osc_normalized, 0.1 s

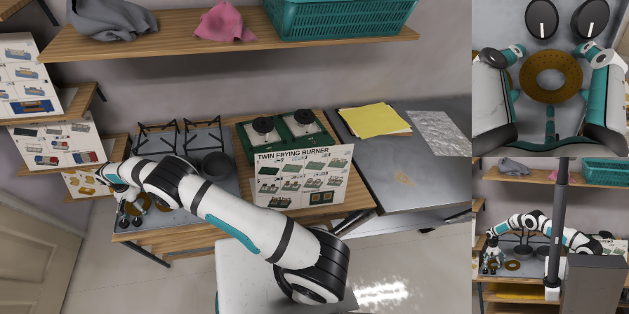R 453 578 27, 0 0 -100, 81 58 0, 126, tips 0 -71 147, 68 -22 147, 42 57 147, -42 58 147, -67 -22 147. Base. Camera 15 181 895, 59 -8 -81, -14 -99 0

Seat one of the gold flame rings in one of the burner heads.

[0.001, 0.000, -0.017, 0.000, 0.000, 0.000, -0.51, 0.000, 0.007, 0.000, -0.006, 0.000, 0.000, 0.000, 0.000, 0.000, 0.000, 0.000, 0.000, 0.006, 0.006, 0.000, 0.000, 0.000, 0.000]
